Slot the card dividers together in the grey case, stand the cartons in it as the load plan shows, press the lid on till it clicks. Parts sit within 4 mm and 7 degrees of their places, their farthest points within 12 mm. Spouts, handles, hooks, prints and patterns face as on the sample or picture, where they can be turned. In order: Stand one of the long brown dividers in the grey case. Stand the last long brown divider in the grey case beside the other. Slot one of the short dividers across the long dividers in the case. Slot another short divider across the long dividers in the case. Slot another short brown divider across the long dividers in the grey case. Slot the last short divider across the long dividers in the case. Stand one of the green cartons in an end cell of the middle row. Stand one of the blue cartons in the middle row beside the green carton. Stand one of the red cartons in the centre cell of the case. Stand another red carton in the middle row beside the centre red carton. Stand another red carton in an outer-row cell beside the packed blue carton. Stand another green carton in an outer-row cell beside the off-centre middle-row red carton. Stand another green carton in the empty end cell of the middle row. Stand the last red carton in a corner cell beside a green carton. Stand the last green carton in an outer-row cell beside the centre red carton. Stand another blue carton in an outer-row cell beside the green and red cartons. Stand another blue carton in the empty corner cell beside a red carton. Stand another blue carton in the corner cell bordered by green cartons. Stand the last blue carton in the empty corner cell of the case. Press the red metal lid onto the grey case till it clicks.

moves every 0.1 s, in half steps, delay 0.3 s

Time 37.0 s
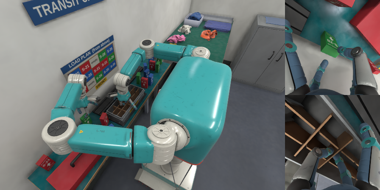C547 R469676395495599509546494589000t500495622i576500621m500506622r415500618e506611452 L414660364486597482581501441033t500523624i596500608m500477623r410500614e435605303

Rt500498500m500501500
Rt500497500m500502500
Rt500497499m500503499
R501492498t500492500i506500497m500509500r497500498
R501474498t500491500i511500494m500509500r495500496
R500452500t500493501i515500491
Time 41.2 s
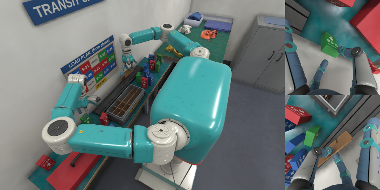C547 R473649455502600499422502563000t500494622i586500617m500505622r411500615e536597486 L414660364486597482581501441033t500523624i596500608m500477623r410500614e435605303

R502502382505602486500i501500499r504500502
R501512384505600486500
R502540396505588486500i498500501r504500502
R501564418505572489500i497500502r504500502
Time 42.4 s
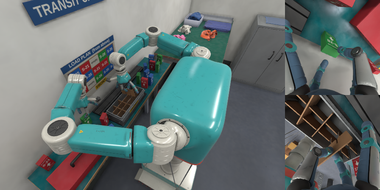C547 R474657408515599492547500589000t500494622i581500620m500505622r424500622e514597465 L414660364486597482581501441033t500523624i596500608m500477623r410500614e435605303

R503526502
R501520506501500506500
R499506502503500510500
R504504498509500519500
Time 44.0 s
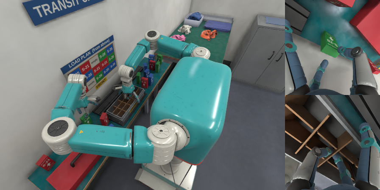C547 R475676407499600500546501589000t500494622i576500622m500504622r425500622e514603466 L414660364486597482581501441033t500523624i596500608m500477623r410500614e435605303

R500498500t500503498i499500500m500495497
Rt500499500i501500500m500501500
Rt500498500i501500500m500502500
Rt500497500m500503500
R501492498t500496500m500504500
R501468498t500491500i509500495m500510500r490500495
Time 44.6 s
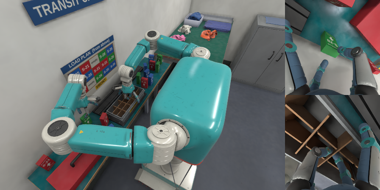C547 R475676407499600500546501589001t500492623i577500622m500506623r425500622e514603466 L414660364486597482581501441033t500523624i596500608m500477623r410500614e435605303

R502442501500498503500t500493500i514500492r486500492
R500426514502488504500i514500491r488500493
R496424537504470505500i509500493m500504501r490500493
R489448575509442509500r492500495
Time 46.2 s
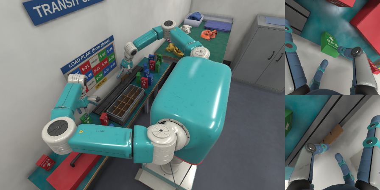C547 R464668466470594515417466544022t500482623i595500610m500517623r405500610e542598489 L414660364486597482581501441033t500523624i596500608m500477623r410500614e435605303

hold
hold
R501508498t500503501m500495500r498500498
R503520500501500498500t500504501
R503524500t500504500m500494500
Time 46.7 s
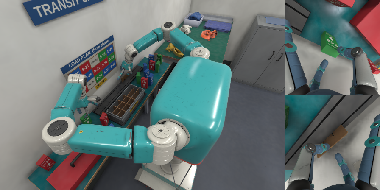C547 R464670466469594515417466543022t500482623i596500609m500517623r405500610e542599489 L414660364486597482581501441033t500523624i596500608m500477623r410500614e435605303

R501522498t500506500m500494500
R501514498t500506500m500494500r498500498
Rt500505500m500494500
Rt500506499m500494499
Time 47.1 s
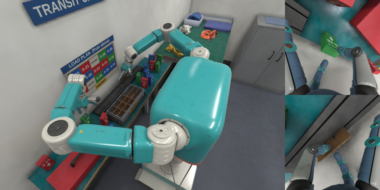C547 R464675466470594516416466543011t500487623i596500609m500512624r406500610e541601489 L414660364486597482581501441033t500523624i596500608m500477623r410500614e435605303

Rt500505499m500494499
R503494500t500501499m500497498
R503486500t500505496i499500501m500489493r499500499
R501456498t500510493i497500503m500483488r501500501
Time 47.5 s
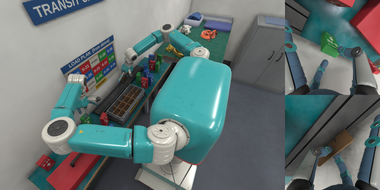C547 R464676466470594516416466543001t500493623i596500609m500507624r406500611e541602489 L414660364486597482581501441033t500523624i596500608m500477623r410500614e435605303

R502420497498502499500t500514492i494500505m500481487r504500503
R505390486494512498500t500513492i493500505r505500504
R512376469489526495500i494500504r506500504
R521388439480554491500i495500504r506500504e484442477
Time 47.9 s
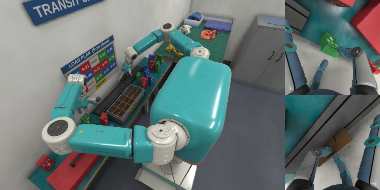C547 R464667466471594515416467544000t500493622i593500611m500504622r408500612e542597489 L414660364486597482581501441033t500523624i596500608m500477623r410500614e435605303

R529414413473582486500i494500504r505500503e467450467
R534452399474596482500m500483489r506500503e456464462
R535484395476600478500e450478460
R535502395481602475500i496500502r506500503e447488458
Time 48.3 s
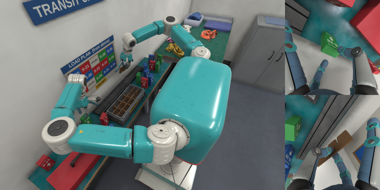C547 R468644454482598511439480577000t500494622i586500616m500504622r415500617e540585485 L414660364486597482581501441033t500523624i596500608m500477623r410500614e435605303

R534512396488602475500i496500502r506500503e448494456
R531540407496594475500e450508460
R527564424499580477500i496500502
R516562453499550484500
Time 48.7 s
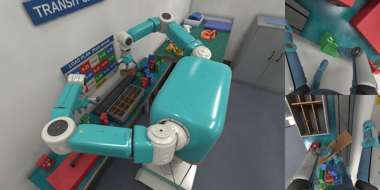C547 R476643431506600503508497600000t500494622i581500620m500505622r422500620e529582476 L414661364486597482581501441033t500523624i596500608m500477623r410500614e435605303

R508546481499520494500
R503524495500506500500
hold
Ri498500501
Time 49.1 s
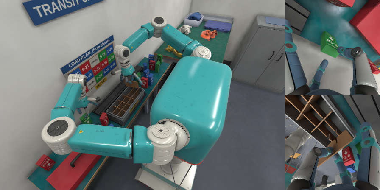C547 R480656420518598497545494589000t500494622i577500621m500505622r424500622e521587471 L414661364486597482581501441033t500523624i596500608m500477623r410500614e435605303

hold
L503500500
R503500500 L501510498499502502500
R504506501501498498500 L501520498
R504516501 L503524500502502501500
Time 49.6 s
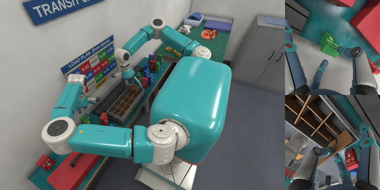C547 R480657420518598497546494589000t500494622i576500622m500505622r424500622e521588471 L414661364486597482581501441033t500523624i596500608m500477623r410500614e435605303

R502522501 L503524500
R499516502502500504500 L501514498500500500500
R497506500504500508500
R504504498509500519500
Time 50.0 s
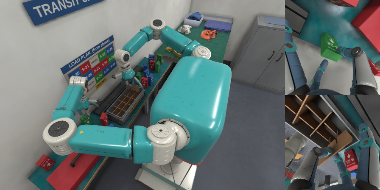C547 R481660420518598498545493589000t500494622i575500622m500505622r424500622e521590471 L414665364485597482580501440033t500523624i596500608m500477623r410500614e435608303

R512508494513500526500
R512516494511500520500
R508528496
R504542498
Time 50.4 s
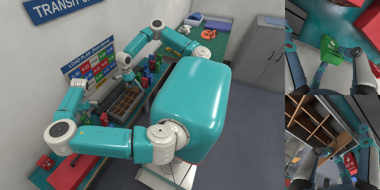C547 R481663420509600503546494589000t500494622i575500622m500505622r424500622e522588471 L414667364485597482580501440033t500523624i596500608m500477623r410500614e435608303

R503550500
R503546500
R503536500e490518493
R503520500
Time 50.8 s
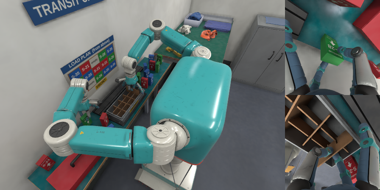C547 R482672419503600506546494589000t500494622i575500622m500505622r424500622e520592471 L414667364485597482580501440033t500523624i596500608m500477623r410500614e435608303

hold
hold
hold
Rt500509494m500487492 Lt500495500m500505500r494500495
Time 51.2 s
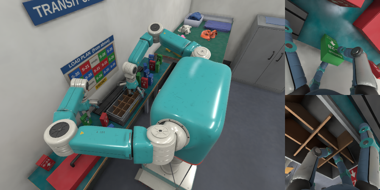C547 R482676419503600506546494589000t500494622i575500622m500505622r424500622e519594470 L414667364485597482580501440033t500523624i596500608m500477623r410500614e435609303

R503498500t500503498m500495497 Lt500494500
Rt500499500m500501500 Lt500494500m500505500
Rt500498500m500502500 Lt500494500m500506500
Rt500497500m500503500 Lt500494500m500506500r498500498
R500492500t500496500m500504500 L503494500t500498499m500503499
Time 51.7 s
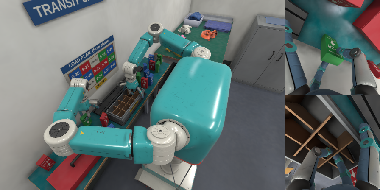C547 R482676419503600506546494589000t500494622i575500622m500506623r424500622e519594470 L414667364485597482580501440025t500519624i596500608m500480623r406500611e435609303

R500470500t500490501i510500494m500510500r490500495 L501480498t500496497i498500502m500506496r501500500
R502442501t500493501i514500491r486500492 L501460498i497500503r502500502
R508410510499504502500t500495501i516500490r484500490 L504420501t500493498i496500504m500508497r502500502
R512390528497512500500i512500492 L514388505498500499500t500494498i495500504
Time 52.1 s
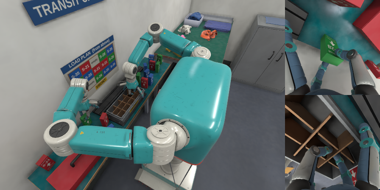C547 R482676419503600506546493589007t500489622i576500622m500509623r424500622e520593470 L414666364485597482580501440020t500516624i596500608m500482624r405500610e435608303

R523408568494526501500t500499500i508500494r493500494 L546380518497500493500e512416521
R534444605492538501500r496500496 L579396531494500488500e524396536
R540474624488546499500r497500497 L605434542490498483500i497500502r501500501e526420553
R541492629490548498500r498500498 L620472545488498482500e525452562
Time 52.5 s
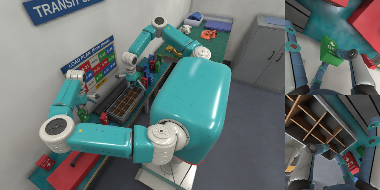C547 R483656424502600504552495585021t500483623i593500611m500517623r407500612e530582477 L417648365486597481580500440019t500515624i591500613m500482624r408500613e436595304

R539496630490548498500i501500499r498500498 L613494540490498483500i497500502e522472562
R541498629490548498500 L601506537491498484500e517494556
R543498630491548496500r496500496 L575536528495498487500e508518545
R541500626491546496500 L549560517497500490500
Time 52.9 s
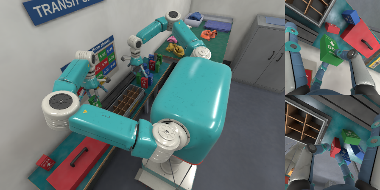C547 R491652451503600495578500563021t500483623i595500609m500517623r408500612e554583490 L440636374498597474579486441019t500515624i588500615m500482624r409500613e442582317

R534518615492542494500 L524560507
R530536597493536495500 L509544501
R521544561495522497500e511514505 L503524500500500500500
R509538526500508497500
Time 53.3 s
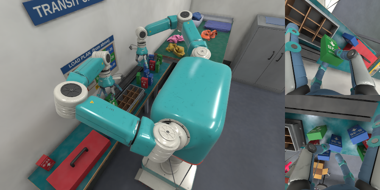C547 R500652479503599486595502531021t500483623i596500609m500517623r408500612e570587495 L454646380506595470578477442019t500515624i587500616m500482624r409500613e442587324

R500520503
R501506498502500501500
hold
hold
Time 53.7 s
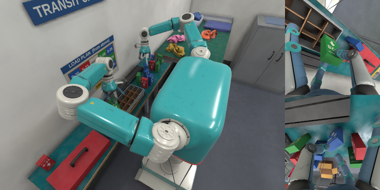C547 R503661490504598483598499518021t500483623i596500608m500517623r408500612e571589496 L455650380506595470578477442019t500515624i587500616m500482624r409500613e442589325

R502500497500500500500t500495500m500505500 L503500500500496500500
R504506498t500494500m500506500 L504502498500494500500
R503514500 L504504498
R503520500 L501502498499498502500
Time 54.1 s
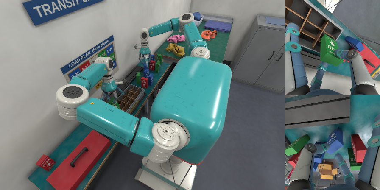C547 R503662490503599483598500518023t500481623i596500608m500518623r408500612e572589496 L455651380506595470579477443019t500515624i587500616m500482624r409500613e442589325

R501522498 L496506502
R501518498 L495508504
R501510498 L500512500502500504500
L509514494506500509500
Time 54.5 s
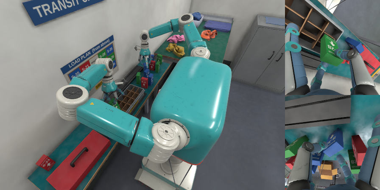C547 R503666490503599483598500517033t500477623i596500608m500523623r408500612e571591496 L455652380507595470580477445019t500515624i587500616m500482624r409500613e442590325

L520522489511500520500
L525532486515500528500
L521538488513500524500
L515538493509500516500
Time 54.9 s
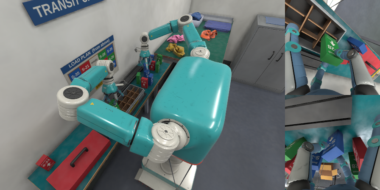C547 R503668490503599483598500517033t500477623i596500608m500523623r408500612e571592496 L455655380502596473581483444019t500515624i587500616m500482624r409500613e441590324

L510530497504500508500
L504518498
L501508498
hold
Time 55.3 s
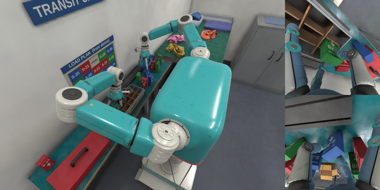C547 R503668490503599483598500518033t500477623i596500608m500523623r408500612e571592496 L459664378486597480583500444019t500515624i587500616m500482624r409500613e441591324

hold
Rt500504500m500496500 Lt500497499m500507498
Rt500505500 Lt500499499m500502499
Rt500505500m500495500 Lt500501500m500499500
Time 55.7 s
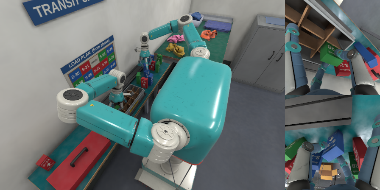C547 R503668490503599483598500518033t500477623i596500608m500523623r408500612e571592496 L459666378486597481583501444019t500515624i587500616m500482624r409500613e441592324

Rt500505500m500495500 L501496498t500502500m500497500
Rt500505500m500495500 L503488500t500503500m500496500
R503496500t500505500m500495500 L501476498t500503500m500496500
R503490500t500502499i499500501m500496498r496500497 L500458497t500503500i503500498m500499500r498500499
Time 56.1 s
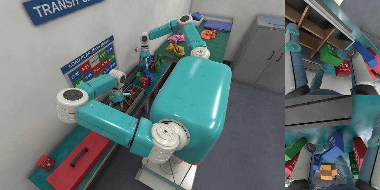C547 R503668490503599483598500518023t500482623i596500608m500519623r408500612e571592496 L459666378486597481583500444022t500517624i587500616m500481624r409500613e441592324

R501480498t500502498i496500504m500494497r498500499 L492446490t500502499i506500496m500500499r497500497
R501444498t500505498i495500504m500492497r501500500 L469462468503496500500i507500495m500501499r496500497
R500408493t500506498i495500504 L444484444506492499500i506500495e483486420
R492388473500504500500r502500501 L424496424508490499500m500501500
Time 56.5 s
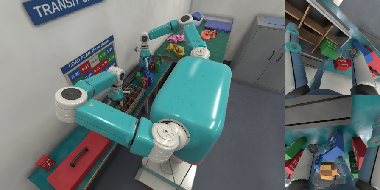C547 R503665490503599483598500518020t500483623i594500610m500517623r406500611e571591496 L457657376486597481583501444028t500520623i591500613m500479623r409500613e441588321

R482390449500510500500i496500503 L413496415510488497500i502500498r497500497
R471424416500516500500 L411498411508488496500i503500497r497500497
R459462388500520500500e456472486 L408498411507488497500r497500497
R454486377500522500500e439474482 L408498411507488497500
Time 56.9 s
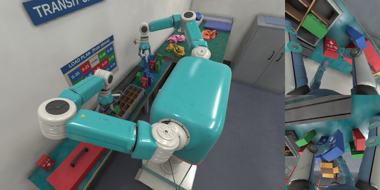C547 R501645485502599484599500514019t500484624i590500613m500517624r412500615e573584494 L442656362489598486587502450028t500521623i593500611m500479623r407500611e438587300

R454496375500524500500 L408498411508488499500
R454498375500524500500 L410498412508488499500
R454496375500524500500 L410496412507488497500e519504438
R454498375499524502500 L410498412508488496500t500499500e517504451
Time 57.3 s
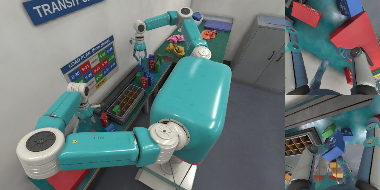C547 R490640456499599484600500495019t500484624i588500615m500517624r413500616e560579491 L419657340493599492591503459027t500521623i594500611m500480623r407500612e440589278

R454498375499524502500 L410498412508488496500
R454496375497524500500e413478436 L410498412507488497500
R454496375499526502500 L410496415507490497500
R455496376499526502500 L422500423505490496500
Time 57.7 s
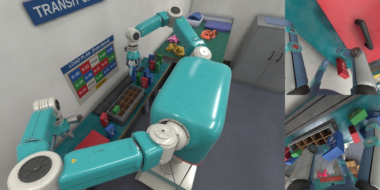C547 R481640431497599485598500480019t500484624i588500615m500517624r413500616e542575481 L402657323496600496594502467027t500520623i594500611m500480623r407500612e444591266

R457496380499524502500 L437504436504492498500
R461498395497520500500 L462514464503496500500
R467502411497516500500 L486522485
R479520439500512500500 L500514497
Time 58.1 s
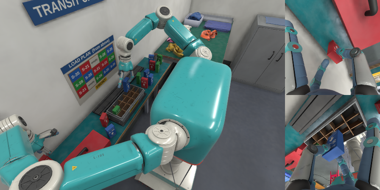C547 R470640401493599485592501461019t500484624i588500615m500517624r413500616e524570463 L383658305499600501597501475026t500520623i594500611m500480623r407500612e444594264

R488542465
R496548485499502502500
R500540497499502502500 L502496501500498500500
R502520501
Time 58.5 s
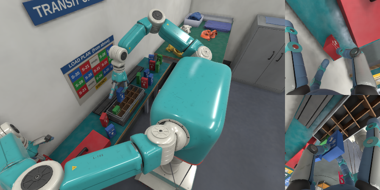C547 R466647389492599485589500454019t500484624i588500615m500517624r413500616e515572451 L383661304499600501597501475026t500520623i594500611m500480623r407500612e443596265

R503504500
hold
hold
R503500500
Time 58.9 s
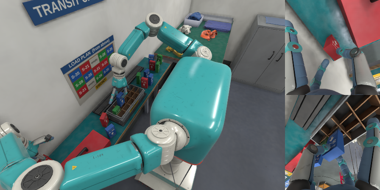C547 R466651389492598485588500453019t500484624i588500615m500517624r413500616e513575451 L382661305499600501597501476026t500520623i594500611m500480623r407500612e443596265

R503506500500500497500
R503516500
R501528498
R501546498
R500558500
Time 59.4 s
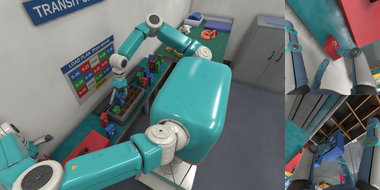C547 R466654389493599484588499453019t500484624i588500615m500517624r413500616e513576451 L382661305499600501597501476026t500520623i594500611m500480623r407500612e443596265

R502550501
R501534498
R501516498
hold
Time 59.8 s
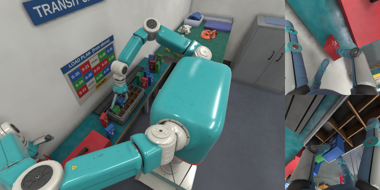C547 R466665389493599484588499453019t500484624i588500615m500517624r413500616e510582451 L382661305499600501597501476026t500520623i594500611m500480623r407500612e443596265

R503498500
hold
Rt500503499i499500501m500494498r497500498
Rt500501499i499500500m500498499r499500499
Rt500499500i500500499m500501500r501500500
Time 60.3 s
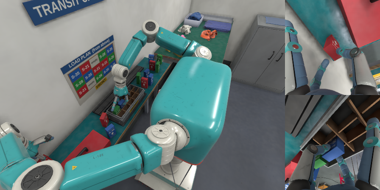C547 R466667389493598484588499453019t500484624i588500615m500517624r413500616e509583450 L382661305499600501597501476026t500520623i594500611m500480623r407500612e443596265

R500498500t500498500i501500499m500502500r501500501
R500496500t500497500m500504500r502500502
R501486498i501500500e502488497
R503470500i502500499m500502500r498500499
R505438503500502500500i504500497m500500499r494500496
